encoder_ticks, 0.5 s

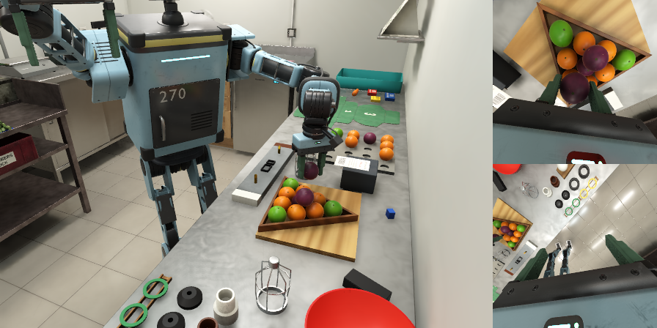R joints -39 147 74 47 109 -113 13, 529 -372 517, 9 0 -100, 0 -100 0, 110. L joints 87 27 -76 77 76 -95 31, 547 173 134, 0 1 -100, -29 -96 -1, 50. Torso joints 505. Base. Camera 1134 -448 608, -73 49 -47, 56 83 0
1605,3717,2890,2584,3289,765,2202,110,3039,2357,1188,2921,2915,963,2397,50,505,0,0,2048

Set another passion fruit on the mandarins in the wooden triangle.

1605,3717,2890,2584,3289,765,2202,110,3002,2350,1178,2902,2888,1002,2386,45,505,0,0,2048
